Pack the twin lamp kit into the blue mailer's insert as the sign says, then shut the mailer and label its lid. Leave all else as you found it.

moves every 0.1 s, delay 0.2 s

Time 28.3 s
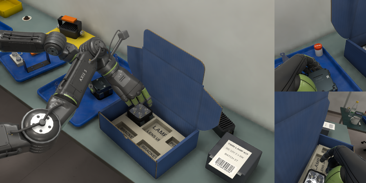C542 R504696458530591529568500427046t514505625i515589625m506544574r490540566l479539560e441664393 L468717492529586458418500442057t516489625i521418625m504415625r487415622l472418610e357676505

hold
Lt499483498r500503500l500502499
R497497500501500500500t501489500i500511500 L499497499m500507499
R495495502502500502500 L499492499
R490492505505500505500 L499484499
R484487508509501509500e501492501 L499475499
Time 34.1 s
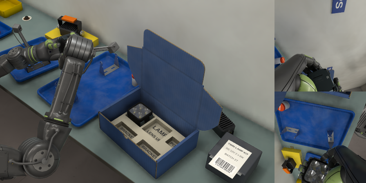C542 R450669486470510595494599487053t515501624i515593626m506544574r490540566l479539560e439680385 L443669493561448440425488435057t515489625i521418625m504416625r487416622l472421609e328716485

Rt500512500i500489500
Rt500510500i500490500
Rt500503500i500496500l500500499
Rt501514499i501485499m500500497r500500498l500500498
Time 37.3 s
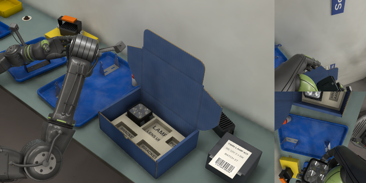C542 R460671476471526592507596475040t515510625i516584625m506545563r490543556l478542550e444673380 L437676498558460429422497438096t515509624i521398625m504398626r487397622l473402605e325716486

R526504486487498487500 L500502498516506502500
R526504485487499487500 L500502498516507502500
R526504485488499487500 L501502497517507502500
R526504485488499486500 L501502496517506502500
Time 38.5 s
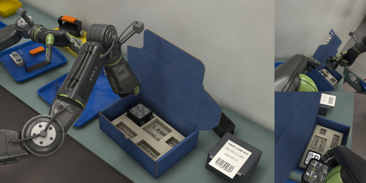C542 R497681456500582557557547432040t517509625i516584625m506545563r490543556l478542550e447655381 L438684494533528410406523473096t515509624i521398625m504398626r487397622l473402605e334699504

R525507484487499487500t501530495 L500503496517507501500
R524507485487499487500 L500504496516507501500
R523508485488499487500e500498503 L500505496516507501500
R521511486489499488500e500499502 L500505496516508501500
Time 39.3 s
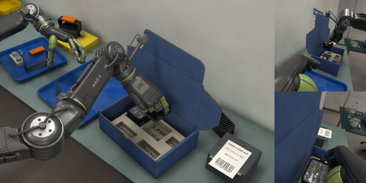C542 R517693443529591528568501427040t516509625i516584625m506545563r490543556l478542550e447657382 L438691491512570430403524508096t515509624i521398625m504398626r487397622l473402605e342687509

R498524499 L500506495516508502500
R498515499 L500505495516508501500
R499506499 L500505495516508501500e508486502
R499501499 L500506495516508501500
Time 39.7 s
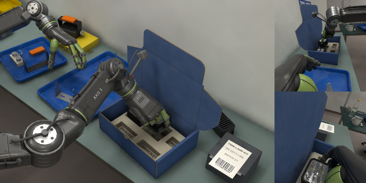C542 R517705443529591528568501427040t516509625i516584625m506545563r490543556l478542550e446663382 L439694490503586448405518524096t515509624i521398625m504398626r487397622l473402605e346682510

L499506495516507501500
L499506494516507501500
L500505495515507501500
L500506495514507501500
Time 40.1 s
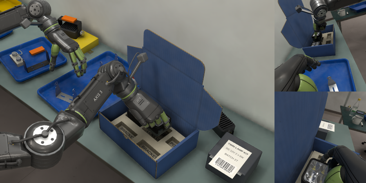C542 R517705443529591528568501427040t516509625i516584625m506545563r490543556l478542550e446663382 L439698489497596471408508539096t515509624i521398625m504398626r487397622l473402605e349678510

L499504496511505501500
L499502497507503501500
hold
hold
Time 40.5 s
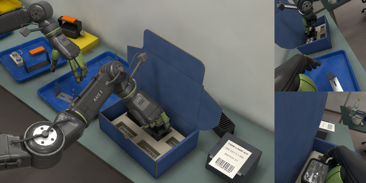C542 R517705443529591528568501427040t516509625i516584625m506545563r490543556l478542550e446663382 L439701488493599488411500546096t515509624i521398625m504398626r487397622l473402605e351675510

hold
hold
R499500499499500499500
R498502499
R498506500499499499500
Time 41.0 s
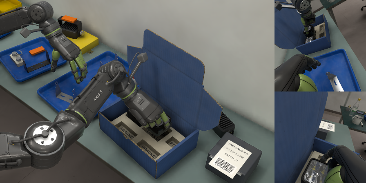C542 R518705443530591528568500427040t516509625i516584625m506545563r490543556l478542550e446663382 L439700488493599488412499547096t515509624i521398625m504398626r487397622l473402605e351675510

R499507499
R499506499
R499503499
Rt500530495
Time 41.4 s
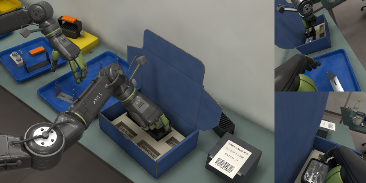C542 R518709443530591527568499427040t516509625i516584625m506545563r490543556l478542550e445665382 L439700488493599488412499547096t515509624i521398625m504398626r487397622l473402605e351675510

R498499499
hold
hold
hold
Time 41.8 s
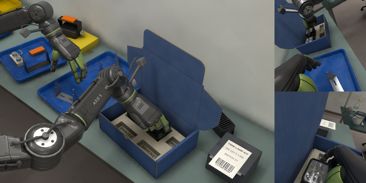C542 R517709443530591527569499427040t514509625i516584625m506545563r490543556l478542550e445666382 L439700488493599488412499547096t515509624i521398625m504398626r487397622l473402605e351675510

hold
Rt503530495
R499497499
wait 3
R499499500500501500500
hold
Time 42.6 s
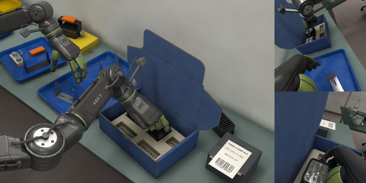C542 R517709443530591527568499427040t515509625i516584625m506545563r490543556l478542550e445665382 L439700488493599488412499547096t515509624i521398625m504398626r487397622l473402605e351675510

R499500500501501500500
R499501499501502500500
R499502499
R499503500
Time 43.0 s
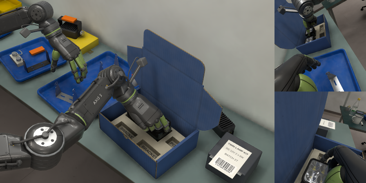C542 R518710443531591527567500426040t515509625i516584625m506545563r490543556l478542550e445666383 L439700488493599488412499547096t515509624i521398625m504398626r487397622l473402605e351675510

R498504500
R498504500t504530495
R499502499
R499500499
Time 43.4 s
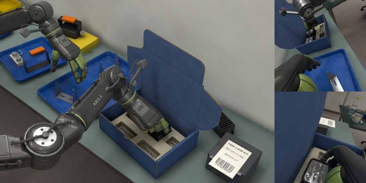C542 R517712443531591527567499425040t515509625i516584625m506545563r490543556l478542550e445667383 L439700488493599488412499547096t515509624i521398625m504398626r487397622l473402605e351675510

R499499499
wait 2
Lm500501500
Lt500501500i498499500m500517498r500508501l499498499
Lt500502500i496498499m501543484r501537494l501517504
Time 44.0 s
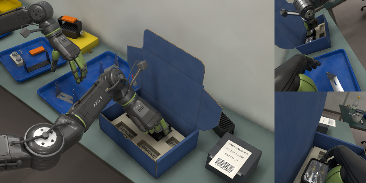C542 R518713443531591527567499425040t516509625i516584625m506545563r490543556l478542550e444667384 L439700488493599488412499547096t515509624i521398625m504398626r487397622l473402605e351675510

Lt500503499i495497498m502553461r502556472l505548494
Li496496498m502537455r503550449l507558468
Lm502515467r503525456l504537452
Lr501506477l502512465
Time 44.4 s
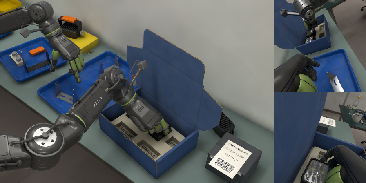C542 R518713443531591527567499425040t516509625i516584625m506545563r490543556l478542550e444667384 L439700488493599488412499547072t515511623i517398625m505449598r488447604l475438606e351675510

Lm500501495l500500486
Lr500499495l501499495
Ll500499497
Ll500499497
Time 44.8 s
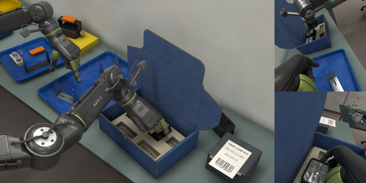C542 R518713443531591527567499425040t516509625i516584625m506545563r490543556l478542550e444667384 L439700488493599488412499547070t515512623i515398625m506456574r490460569l479462562e351675510

hold
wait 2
Rt501522497i501479497 L498503499t500493502i500504501
R500498498t500506500i500494500 L497509497500501499500t500490503i500505502m500500499r500500499
R500497498t500499500i500501500 L496515496t500493501i500503500m501500500r499500500
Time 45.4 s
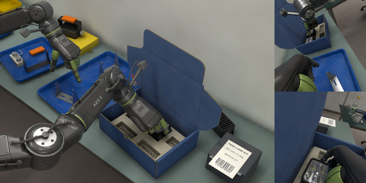C542 R518713443531591527567499425040t516509625i516584625m506545563r490543556l478542550e444667384 L439701488493599488412500547070t515512623i515398625m506457574r490460566l478461559e351676510

R499495498t500497500i500503500 L496520496t500495501i500501500m500500499r500500499
R499491499t501497500i501504500 L496521496t500489501i500508501m500500497r500500497l501499498
R499487500 L497519496500501500500t500501500i500501500m499500500r501500500l501500500
R499481500 L498515497t500496501i500506501m500500499r500500499l500500499
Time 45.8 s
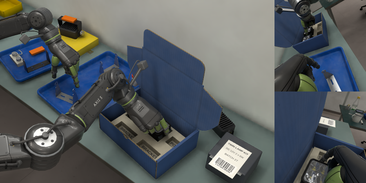C542 R518712443531591527567499425045t516506625i515586625m506545563r490543556l478542550e445666383 L437708486494599488412500547057t515502625i515404626m506456573r490460565l478461559e348681509

R499476499t499500500i499500500m500499504r500498504l500499503e503486500 L498513497t500498500m500500497r500500497l500500498
R498472500501499500500i499500500m500500506r500499503 L498510498t500495500i500505500r500500497
R496472501501498499500m500500506r500498507l501498506 L498508498t501492501i500507501m500500497r500500497l501499498
R493478505503495498500m500500506r500500504l501499503 Lm500500497r500500497l501499498
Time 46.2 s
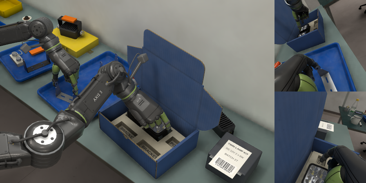C542 R518703443531591527567500426047t516505625i516588625m506544565r490542558l478541552e446661382 L437715485494599488412500548054t515501626i515408627m506456570r490460563l479461557e347683508

R489485509505491498500m500499505r500500504l501498503 L499502500t501495500i500504500m500500497l500499498
R486492511506488497500m500499504r500500502l501499503 Lt500496500i500503500m500500497r500500497l500500498
R484495514507485496500r500500502 Lm500500497r500499498l500500498
R483496515508485496500r500500502l500500502 Lt500499500i500501500m500499498l500499498
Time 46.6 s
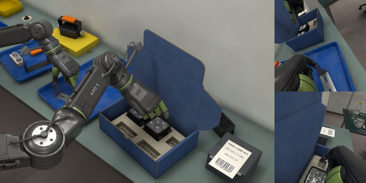C542 R514694446530589535574501433046t516505625i515588625m506544573r490541563l479539557e448661376 L437716485494599488412501548052t515500625i515408627m506456567r490460560l479459554e347684508

R482496515508485496500r500499501 Lt500501500i500499500m500499501r499498500l500499500
R482496514508485496500r500499501e502505483 Lt500501500i500498500m500500503r499499502l500500501
R484495513508485496500r500499501 Lt499502500m500501504r500500503l500501503
R484492508508485497500 Li500499500m500501504r500501503
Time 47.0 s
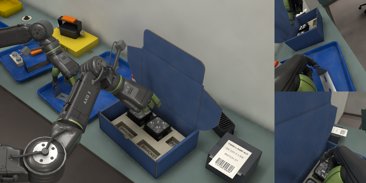C542 R507693454526582551588503452046t515505625i515588625m506543574r490541565l479539559e449664367 L437716485494599488412500548054t515501625i515407626m506456565r490458558l478459553e347684508

R485489503509485497500 Lt500501500i500499500m500500503r500501503l501501503
R486485497510486497500 Lm500500503
R487482492510486497500 Lt500499500i500501500
R487481490510486497500 Lt500497500i500504500m501500500
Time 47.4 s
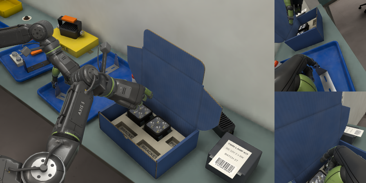C542 R500689457517573566596502473046t515505625i515588625m506543574r490540566l479539559e449666356 L437717485494599488412500548058t515503625i515404626m506456570r490459562l479460556e347684508

R487481491510486497500 Lm500500498r500500499l500500499
R488482492509486497500e496496472
R489483492509488497500
R491487494507491498500
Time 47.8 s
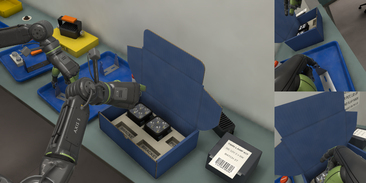C542 R494681454504562579600500495046t515505625i515588625m506543574r490540566l479539559e448665343 L437717485493599488412500548054t515501625i515407626m506457570r490459562l479460556e347684508

R494492496504494499500 Li500499500m500500501r500500501
R497495498 Lt499500500m500500502l500500501
Lt500501500
Lm500500502r500500501l501500502
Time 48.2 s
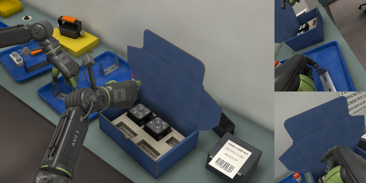C542 R491676452496555584600497506046t515505625i515588625m506543574r490540566l479539559e447665337 L437717485493599488412500548054t515500625i515407626m506457570r490460562l478460556e347684508

Lr500500501
Lt500502500i500497500r500500501
Lm500500501r500500501
R499499501
hold
Lt500497500i500503500m500500499
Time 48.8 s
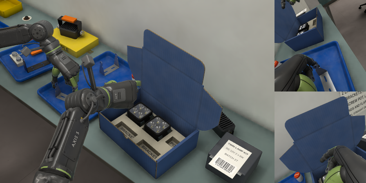C542 R491676452496555584600497506046t515505625i515588625m506543574r490540566l479539559e447665337 L437717485494599488412500548059t515503625i515403626m506457573r490459564l479460558e347684508

Lt500496501i500504501m500500498r500500498l500500498
Lm500500497r500500497
Lt500497500i500504500l500500498
L498499500t500493500i500508500
Lt500488500i500512500m500500498r500499498l500499498
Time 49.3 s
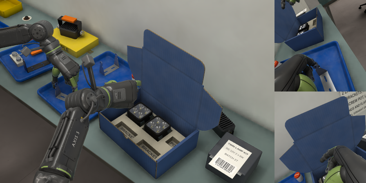C542 R491676452496555584600497506046t515505625i515588625m506543574r490540566l479539559e447665337 L437716485494599488412500548055t515501625i515406626m506457570r490460562l479460556e347684508

Lt501486501i501512501m500500497r500499497
Lm500500497l500499498
Lt501486500i501514500m500500497r500499497l500499498
Lt500487500m500500497l500499498
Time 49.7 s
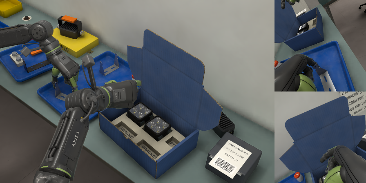C542 R491676452496555584600497506046t515505625i515588625m506543574r490540566l479539559e447665337 L437717485494599488412500548050t515498625i516409626m506457567r490459559l478459554e347684508

Lr500499498l500499498
Lm500499498r499499498
hold
L499496500
L499492500
L499485500
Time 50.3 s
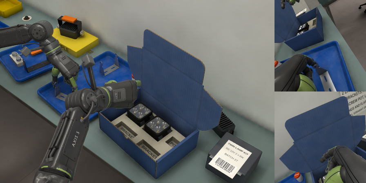C542 R491676452496555584600497506046t515505625i515588625m506543574r490540566l479539559e447665337 L437717485493599488412500548050t515498625i516410626m506456563r490457556l478458551e347684508

L499478500
L497473500
L493470500
L485469502499503499500
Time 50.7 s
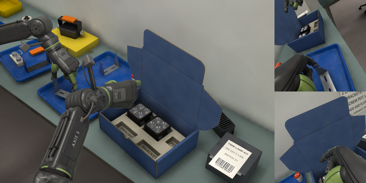C542 R491676452496555584600497506046t515505625i515588625m506543574r490540566l479539559e447665337 L437709485494599488412500548050t515498625i516410626m506456563r490457556l478458551e348680509

L475470504499506499500
L469473507500508500500
L468474511500510501500
L473478511500510501500
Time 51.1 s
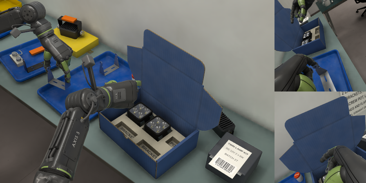C542 R491676452496555584600497506046t515505625i515588625m506543574r490540566l479539559e447665337 L429697486494599488415501553050t515498625i516410626m506456563r490457556l478458551e343676514

L482485508500507501500
R499499500 L490491505500504501500t502487500i500513500m500499499l500500499
hold
L498499500
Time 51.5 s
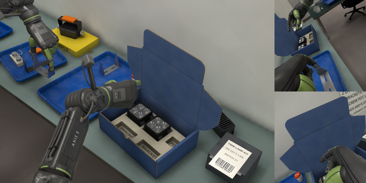C542 R491676452496555584600497506046t515505625i515588625m506543574r490540566l479539559e447665337 L419689491492599489422500563050t515498625i516410626m506456563r490457556l478458551e340673517

hold
hold
hold
B500499500
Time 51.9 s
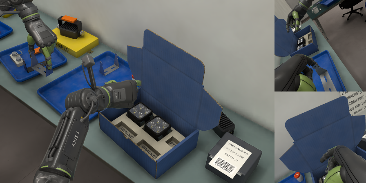C542 R491676452496555584600497506046t515505625i515588625m506543574r490540566l479539559e447665337 L418689491491599490423500564050t516498624i515410626m506455562r490457556l478458551e340673517

B503494498
Lt500487501l501500500 B508485495
B514474492
B520464489
B524456487
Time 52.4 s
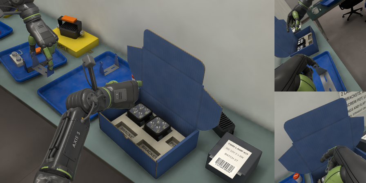C542 R495676449497555583600497505046t515505625i515588625m506543574r490540566l479539559e452665333 L423689489491599489423500564050t516498625i515410626m506455562r490457556l478458551e348673513

B527450485
B528446484
B529445483
B529446483
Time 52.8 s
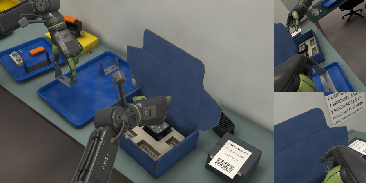C542 R516677433500555584600498502046t515505625i515588625m506543574r490540566l479539559e466665321 L445689476490599490426500567050t516498625i515410626m506455562r490457556l478458551e367673505

Lt499487500 B528448483
B525452485
B521459488
B517468490
